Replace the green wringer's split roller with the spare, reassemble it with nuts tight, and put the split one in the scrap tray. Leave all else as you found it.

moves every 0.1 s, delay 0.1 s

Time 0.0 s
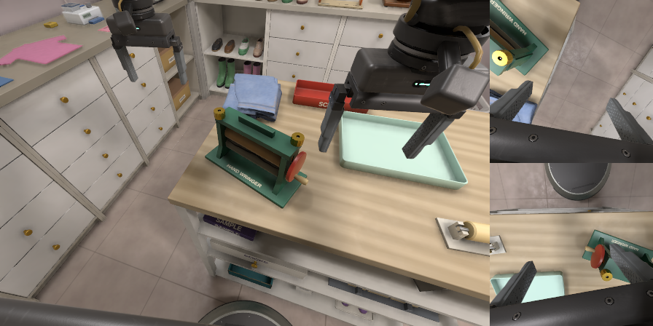C549 R546554305500600500401500510110e607484287 L452563370500600500400500510110e422489314

hold
R500498500 L500498500
R500492500e500492500 L500492500e500492500
R500483500e500483500 L500483500e500483500
R500476499e500476499 L500475499e500476500
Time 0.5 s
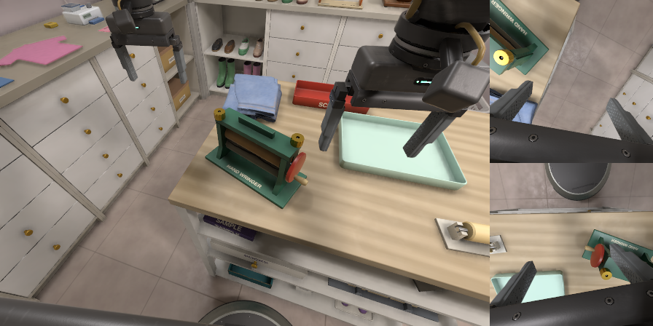C549 R546554305500600500401500510110e607485286 L452562370500600500400500510110e422490314

R500472499e499475498 L500472499e502475499
R500474499e499476499 L500474500e502476499
R500477500e500478500 L500477500e501478500
R500479501e500478500 L500479500e500479500
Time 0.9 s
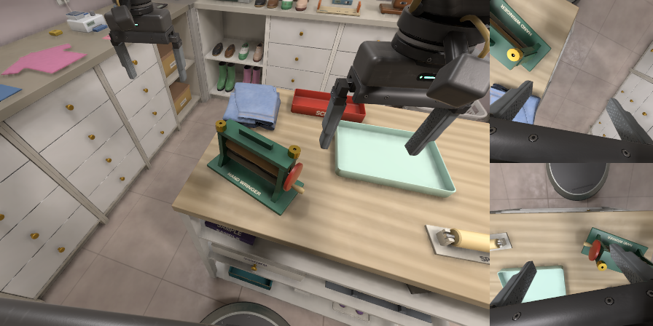C549 R546553305500600500401500510110e607485286 L452561370500600500400500510110e422489314

R500478501e500478500 L500479500e499478500
R500478499e500478500 L500478500e500478500
R500480499e500479501 L500480500e499479501
R500486500e501483503 L500486500e497483502
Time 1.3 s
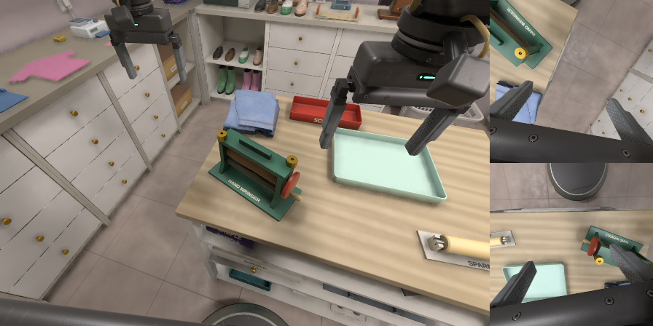C549 R546553305500600500401500510110e607485286 L452561370500600500400500510110e422489313

hold
L500499500
hold
hold
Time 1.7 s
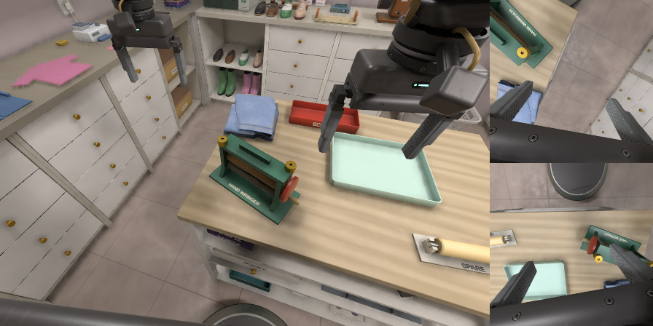C549 R546555305500600500401500510110e607484287 L452563370500600500400500510110e422489314

hold
R499504502500505500460e498498499 L504503499500505500460
R497509507500512500460e495495498 L508507499500512500460
R496512511500524500460e491488492 L510510499500524500460
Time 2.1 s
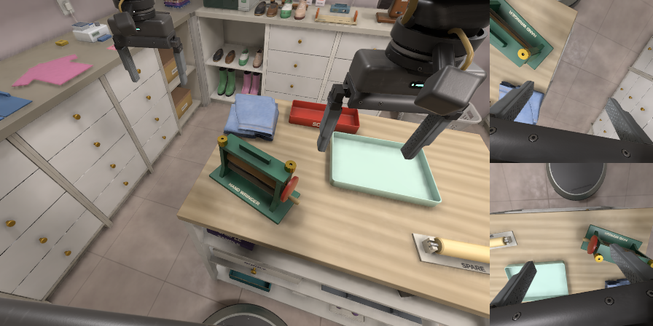C549 R546556306500600500401500514110e607484287 L453564370500600500401500514100e422489314

R496512511500536500460e490488492 L510510498500535500460
R496511509500543500460e492496500 L510509497500542500469
R496510508500546500472e495504508 L510507497500544500500e502502502
R496510509500547501500e497507511 L510507498500545500500e501505504
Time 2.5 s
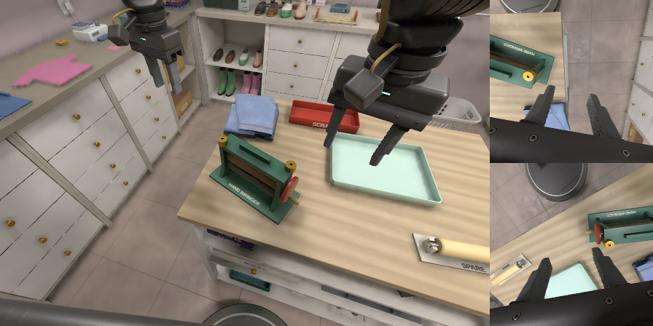C549 R544561310500600500421500561054e603481285 L457568369500600500420500560047e424489314

R497511510500547500500 L509509499500546500500e500506505
R496511510501547500500 L509509499500546499500e502504504
R496510508501547500500 L509509498500546499500e502505504
R496509508500547500500 L509508498500546500500e503504504
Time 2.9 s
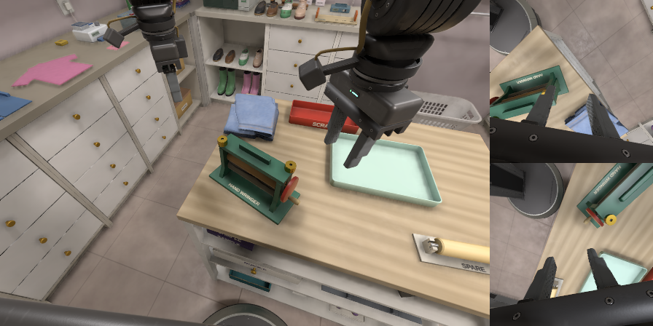C549 R543565314500600500475500597047e601484290 L461571368501600500472500596047e424491316

R497510508500548500500 L509508498500546500500e503505505
R497511510500548500500 L510508498500547500500e504503503
R497511509500547500500e495505507 L509509498500546500500e503505504
R496510509500547500500e493500503 L509508498500546500500e504503503
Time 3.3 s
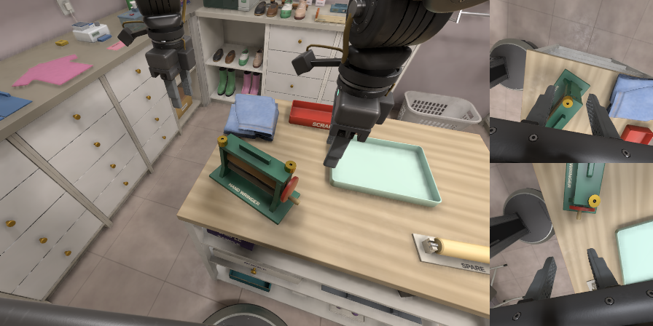C549 R541569318500600500541500591047e599487294 L465575367500600500537500593047e426492318

R496510508501547500500e494502505 L509508498500546500500e503506505
R496510508501547500500e495507509 L509508498500546500500e504504504
R497511509500548500500e496510511 L509508498500546500500e503506505
R497511510500548500500 L510508499500546500500e504504503
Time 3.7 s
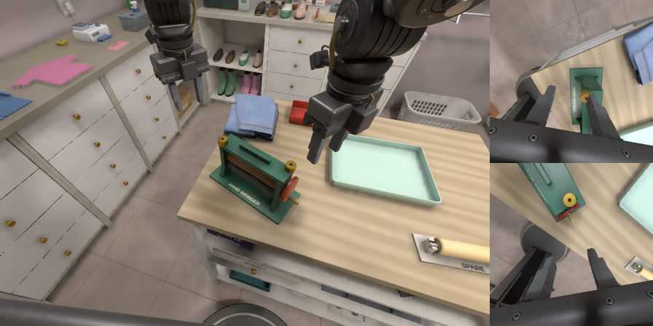C549 R540574321500600500588500547047e597489297 L469578367500600500585500552047e428495320

R496511509500548500500 L509509498500547500500e504505503
R496510508500547500500 L509508498500546500500e505504503
R496510508500548500500 L509508497500546500500
R497510509500548500500e493502504 L510508498500547499500e505503503
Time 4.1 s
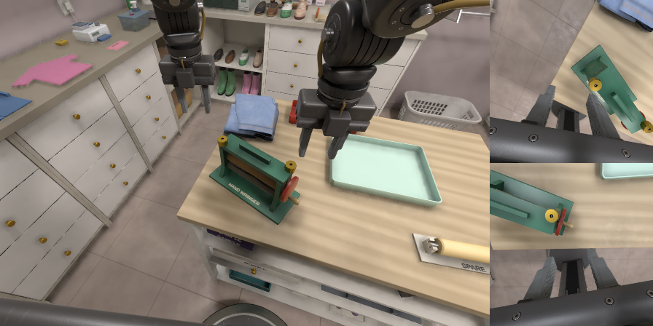C549 R539578325500600500598500482047e595493301 L472582366500600500600500490047e430496321

R497511509500547500500e492501503 L509508499500547499500e505504503
R496510509501547500500e494505506 L509508498500546500500e506504503
R496511508500548500500e496512510 L509508498500546500500e506504504
R497510509500548500500 L510509498500547500500
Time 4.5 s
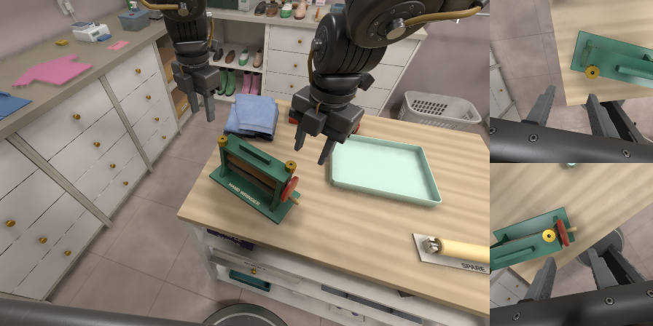C549 R537582329500600500566500425047e593495304 L476585365500600500573500431047e432497322

R497510509500547500500 L509509499500546500500e506504503
R496510509500547500500e493505505 L509508498500546500500e506504503
R496511508500547500500e492503504 L509508498500545500500
R496510509500547500500e494506505 L509508498500546500500e507503502
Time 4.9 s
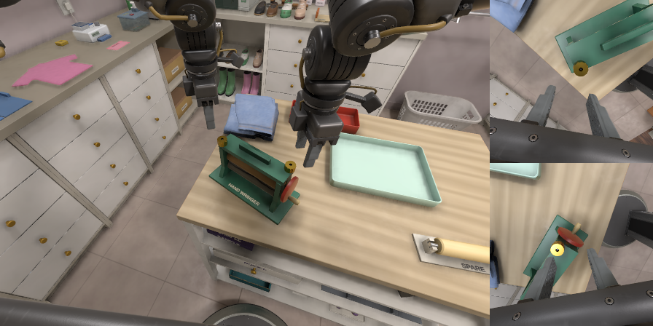C549 R535587332500600500505500400047e590500307 L480589365500600500517500401047e435499323

R496511508500547500500 L509508498500546500500e506505503
R496511510500545500500 L510509498500544500500
R496513511500542500500 L511510498500540500500e507506503
R496513511501530500500 L511510498500528500500e507508505
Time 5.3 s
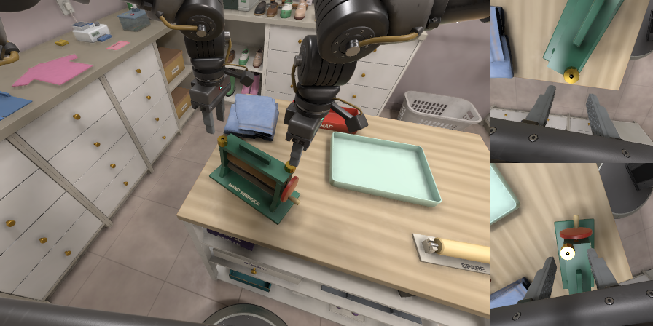C549 R534591336500600500444499417047e588504311 L484592364499600500455500411047e438500324

R496512509500518500500 L510509498500516500500
R498507505500507500500 L506505499500507500500
hold
R500499500
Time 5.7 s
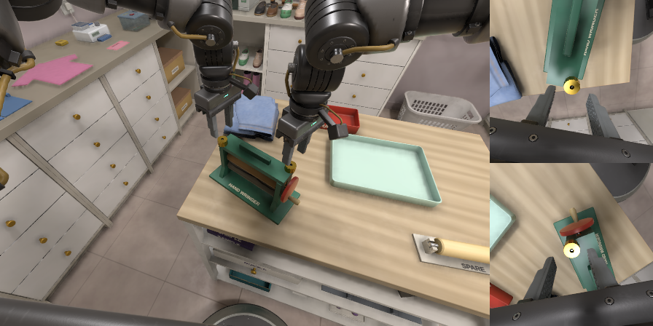C549 R533596339500600500426500433047e586508313 L487595363499600500437500423047e441503326

hold
hold
hold
R500506500500501500500 L500506500500501500500
R499512500 L499512499
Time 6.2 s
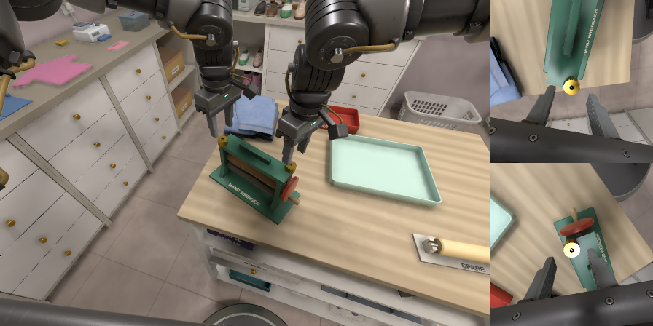C549 R533595339500600500426500432047e586508314 L487595363499600500437500422047e441503326

R499521500500502500500 L499521499500502500500
R500525500500502500500 L499524500500503499500
R500523500500502500500 L500523500500503499500
R500515500 L500515501500502500500
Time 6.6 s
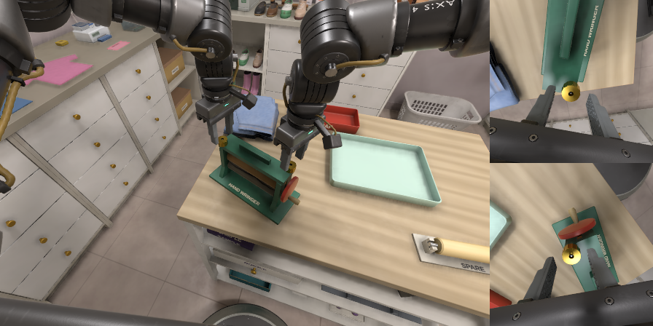C549 R533603339500600500425500434047e586513316 L487603363500600500435500424047e441507328

R500507500 L500508499
R500502499
hold
R500500499500500500472 L500499500500500500472
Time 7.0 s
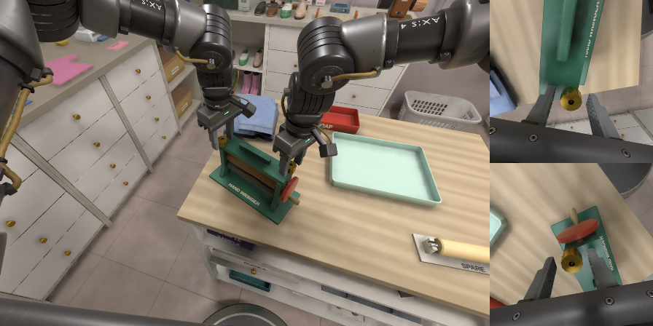C549 R532607339500600500424500435047e586516317 L487607363500600500433500426047e441510329

hold
hold
L500500500
hold
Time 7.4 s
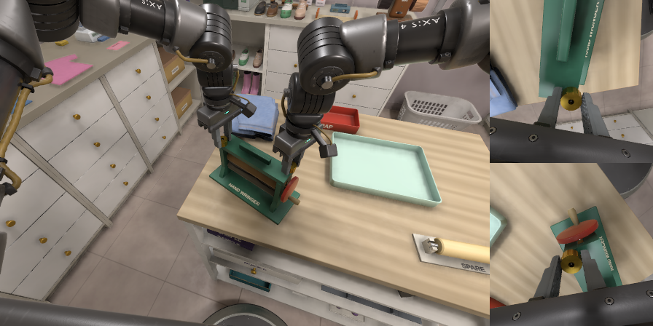C549 R532607339500600500424500435029e586516317 L487607363500600500433500426029e441510329

hold
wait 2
R500499500500477500500e497494498 L500500500500477500500
R500499500500454500500 L500500500500454500500
R500499500500442500500 L500500500500441500500
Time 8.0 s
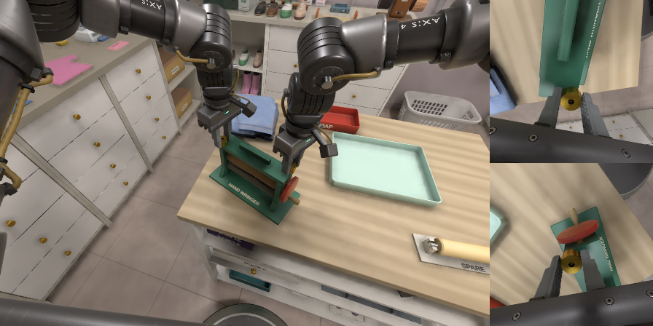C549 R532607339500600500431500428028e586516317 L487607363500600500441500419029e441510329

R500499500500442500500e494488496 L500500500500441500500
R500499500500440500500 L500500500500441500500
R500499500500441500505 L500500499500441500505
R500499500500440500500 L500500499500440500500
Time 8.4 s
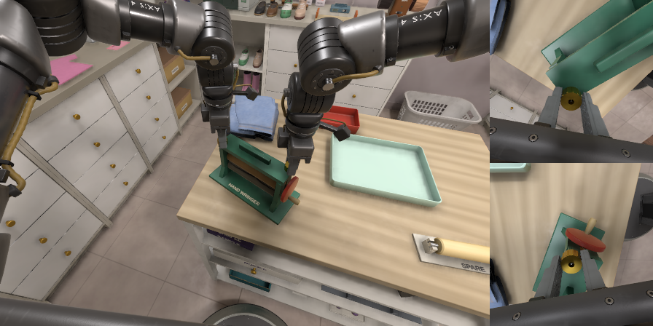C549 R532607339500600500506500400028e584511315 L487607364500600500519500402029e438515332

R500499500500441500500e493488495 L500500499500441500500e496507502
R500499499500440500500 L500500499501441500500e498501500
R500499499501440500500 L500500498501441500500e499500500
R500499499501440500500 L500500498500440500500e500499500
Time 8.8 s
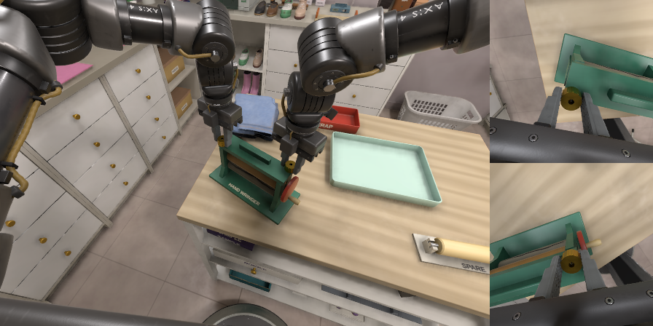C549 R532607339500600500578500437029e581507314 L487606364500600500586500448029e437518333

R500499499500441500500 L500500498500441500500e500500500
R500499499500441500500 L501500498500441500500e501500500
R500499499500441500500 L501500498500441500500e501500500
R501499499500440500500e499497499 L501500498500441500500e501498499
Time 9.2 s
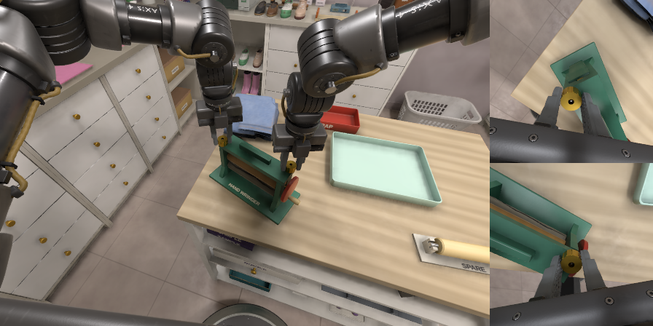C549 R532607339500600500599500515029e578503312 L487606364500600500596500529029e436518333

R501499499500441500500 L501500498500442500500e500500500
R501499499500441500500e502501501 L501500498500441500500e500500499
R501499499500440500500 L501500499500440500500e500501500
R501499499500441500500e499498499 L502500499500441500500e501499500
